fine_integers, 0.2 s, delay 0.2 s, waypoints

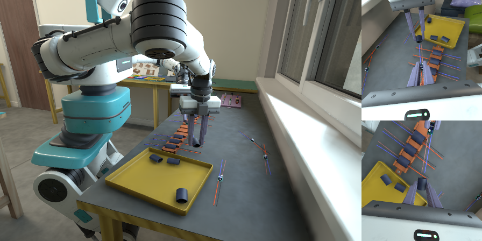R 411 -99 67, -2 10 -99, 98 18 0, 30. L 383 62 95, 12 -68 -72, -98 -18 1, 10. Base. Camera 349 -743 378, 1 94 -34, 100 1 3
41136,-9900,6667,-19640,-23437,-985,3022,38320,6205,9505,19442,-16247,7802,1031,0,0,0

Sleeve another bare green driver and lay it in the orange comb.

40393,-6015,7131,-19637,-23440,-986,2735,39141,2342,9186,19439,-16251,7804,847,-1,-4,5
